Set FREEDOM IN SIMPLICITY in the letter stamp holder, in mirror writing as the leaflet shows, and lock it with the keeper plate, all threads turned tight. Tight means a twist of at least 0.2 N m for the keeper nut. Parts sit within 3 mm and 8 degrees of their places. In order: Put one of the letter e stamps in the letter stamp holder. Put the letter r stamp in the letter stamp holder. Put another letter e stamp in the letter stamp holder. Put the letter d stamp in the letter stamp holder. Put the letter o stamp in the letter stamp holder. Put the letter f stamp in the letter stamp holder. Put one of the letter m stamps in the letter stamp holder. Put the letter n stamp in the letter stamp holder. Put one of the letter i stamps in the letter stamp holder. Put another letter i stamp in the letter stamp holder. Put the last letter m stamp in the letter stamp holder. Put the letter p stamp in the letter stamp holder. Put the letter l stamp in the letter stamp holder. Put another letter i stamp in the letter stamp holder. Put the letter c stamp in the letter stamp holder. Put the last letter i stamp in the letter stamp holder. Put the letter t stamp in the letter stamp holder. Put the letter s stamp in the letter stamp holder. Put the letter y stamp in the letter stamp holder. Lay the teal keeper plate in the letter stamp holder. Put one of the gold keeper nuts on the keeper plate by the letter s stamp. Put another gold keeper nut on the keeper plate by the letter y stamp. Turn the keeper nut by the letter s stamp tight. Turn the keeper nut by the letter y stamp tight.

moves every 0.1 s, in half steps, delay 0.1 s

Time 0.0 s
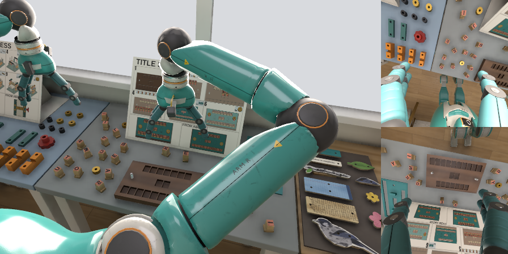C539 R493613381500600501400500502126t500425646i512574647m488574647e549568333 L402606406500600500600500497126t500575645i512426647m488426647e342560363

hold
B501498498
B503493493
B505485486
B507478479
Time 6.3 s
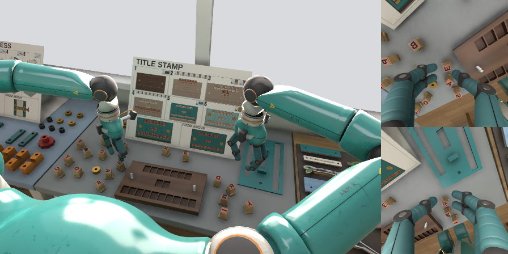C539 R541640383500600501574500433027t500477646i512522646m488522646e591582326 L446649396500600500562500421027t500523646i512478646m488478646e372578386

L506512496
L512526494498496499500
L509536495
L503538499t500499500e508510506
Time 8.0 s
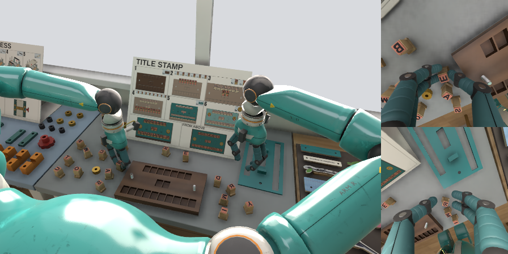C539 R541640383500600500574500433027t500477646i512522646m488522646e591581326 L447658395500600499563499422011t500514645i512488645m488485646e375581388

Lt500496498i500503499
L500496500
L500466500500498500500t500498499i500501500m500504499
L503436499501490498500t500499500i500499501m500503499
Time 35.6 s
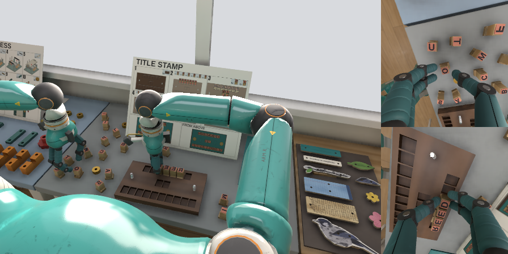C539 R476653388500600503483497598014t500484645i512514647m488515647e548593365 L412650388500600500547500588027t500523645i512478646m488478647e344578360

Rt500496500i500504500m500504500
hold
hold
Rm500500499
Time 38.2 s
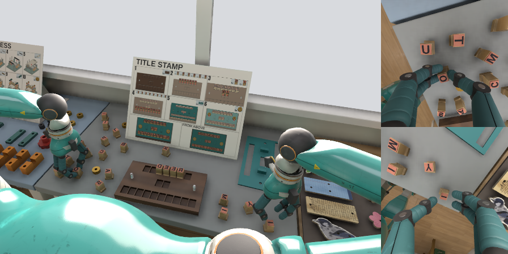C539 R555649346500600500596500529027t500477646i512522647m488522647e600581286 L413658388500600500551500586010t500513644i512489645m488485646e345579363

Lt500498500m500505499
L500494500i500499501m500504499
L500466500t500499500
L507436499501500498500i500498501m500503499
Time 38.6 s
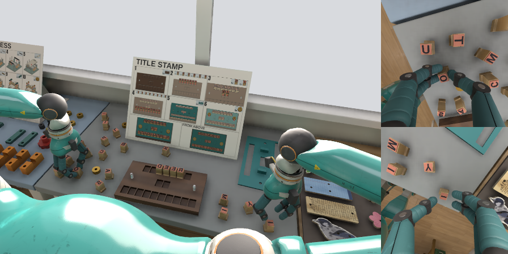C539 R555650346500600500596500529027t500477646i512522647m488522647e600581286 L413657388500600500551500586011t500514645i512488645m488485647e345579362

L540430499503500493500t500500499
L575440500505500489500i500498500m500502499
L597458502504500487500t500501500
L606474502504502487500t500499500
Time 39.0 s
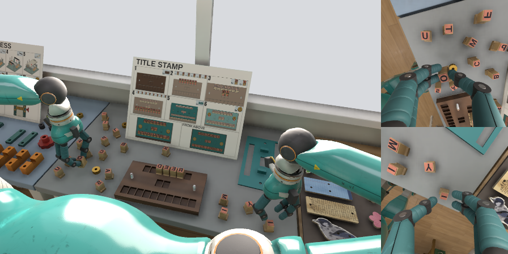C539 R555649346500600500596500529027t500477646i512522647m488522647e600581286 L424643388506600503551494586013t500515645i512486646m488485646e351574367

L610484502506502487500t500496499i500502499m500504499e570474558
L611490500507500486500t500492498i500504499m500506499e577474552
L611498500507500486500t500493498m500506498e581482550
L610504502505502485500t500495498e584490547
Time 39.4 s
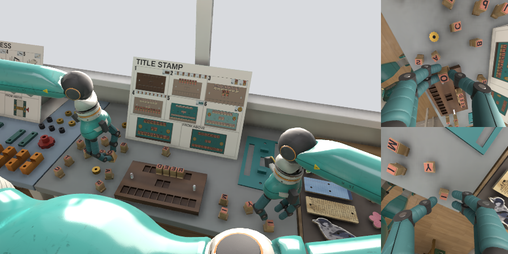C539 R555650346500600500596500529027t500477646i512522647m488522647e600581286 L445640388514599506551487585011t500514645i512487645m488485646e363570377

L604516501505502485500t500498499i500500501m500505498
L591530499507500486500t500499500i500498501
L555544500505500489500t500500501m500504499
L517548501i500498500m500503499
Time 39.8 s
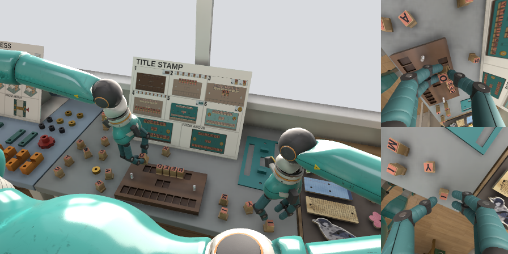C539 R555650346500600500596500529027t500477646i512522647m488522647e600581286 L470644388525596511550478584011t500514645i512488646m488485646e383571388

L497532501i500498500
Lt500499499
Lm500502500
L500500500
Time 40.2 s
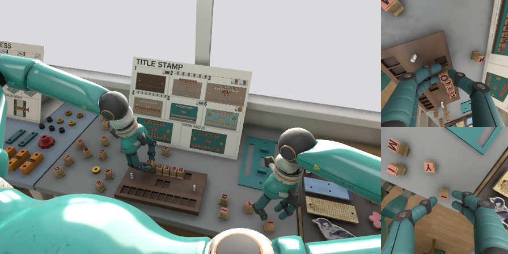C539 R555649346500600500596500529027t500477646i512522647m488522647e600581286 L470650388526596511549477584012t500515646i512486646m488485646e383573389

L500500500500502500500i500499501
L504500502504506500500
L507500503510508503500
L505502503508506502500m500502499
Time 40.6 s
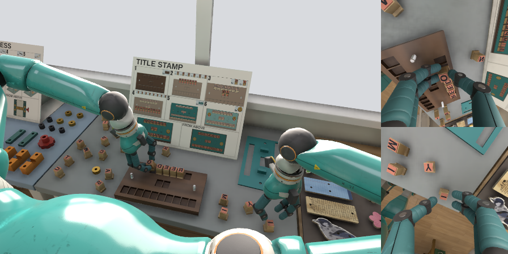C539 R555649346500600500596500529027t500477646i512522647m488522647e600581286 L471650388527596513552475582013t500515645i512485647m488485647e384573389

L502506501
L498508499
L496508498t500499500
L495506496
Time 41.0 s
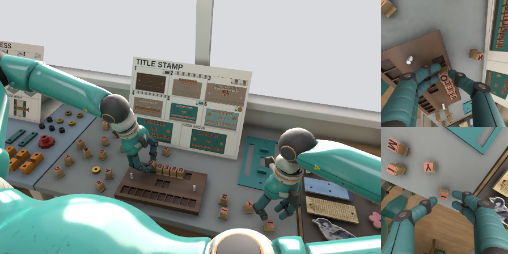C539 R555649346500600500596500529027t500477646i512522647m488522647e600581286 L471651388527595514553473580013t500515645i512485647m488485647e384574389

L494504495499500502500
L498502499493500514500
L507504503487500527500e559484511
L515506505486500533500
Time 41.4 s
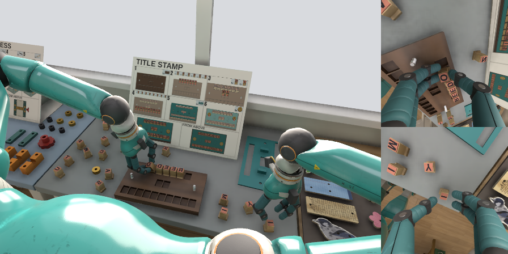C539 R555649346500600500596500529027t500477646i512522647m488522647e600581286 L470652388522597512554477581013t500516646i512485647m488485647e386574390

L515508505485500535500t500499500m500501500
L510506503490500522500t500499500
L504502502497500507500t500501500i500499500m500499500
Lt500502500i500497500m500498500
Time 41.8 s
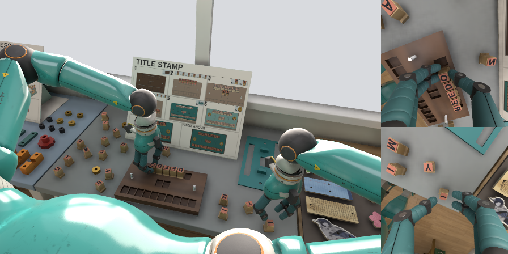C539 R556650346500600500596500529027t500477646i512522647m488522647e600581286 L473653389500600503557498582014t500516646i512485647m488485647e401572392

Lt500504500i500496500m500496500
hold
Lm500498500
hold
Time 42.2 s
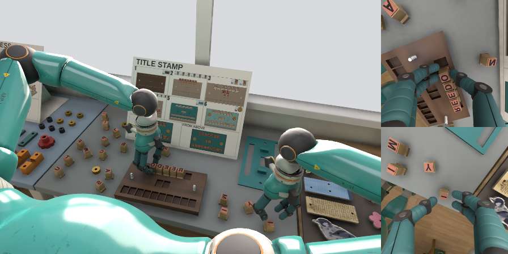C539 R555649346500600500596500529027t500477646i512522647m488522647e600581286 L472653389500600503557498582021t500520646i512481647m488481647e401572392

hold
hold
L491472505500496500500t500503500i500497500m500497500
L475444510498490499500
L441450525498484499500
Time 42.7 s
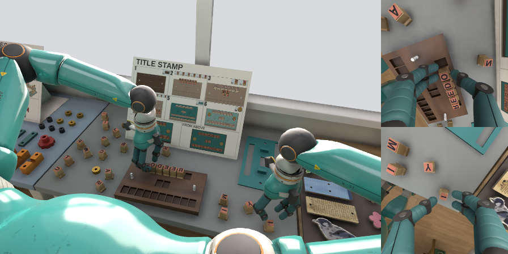C539 R555650346500600500596500529027t500477646i512522647m488522647e600581286 L471649390500600503555498583024t500521646i512480647m488480647e400571392

L409472541498478499500
L395488548498478499500e402498469
L393494548499482502500
L395496548499484502500
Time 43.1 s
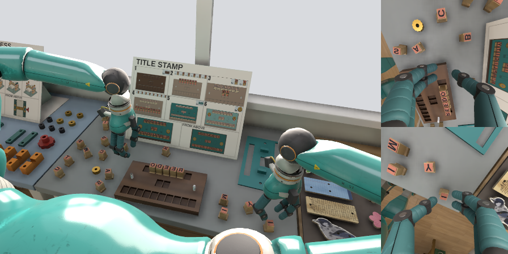C539 R555649346500600500596500529027t500477646i512522647m488522647e600581286 L449643400500600502541498591027t500523646i512478647m488478647e376569384

R500500500 L393502548499484502500
L392506550499482502500
L392508550500482500500
L395512548500482500500e444514460
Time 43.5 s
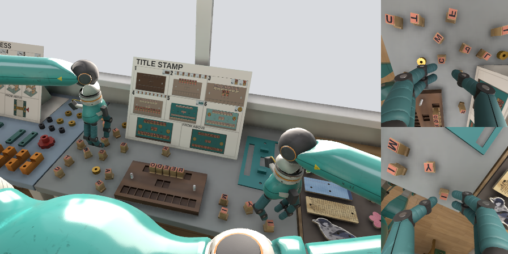C539 R555649346500600500596500529027t500477646i512522647m488522647e600581286 L425644411501600501528499596027t500523646i512478647m488478647e359574376

L400518543499480502500e456512466
L420524537499480502500e471512477
L443530526499482502500
L469520514
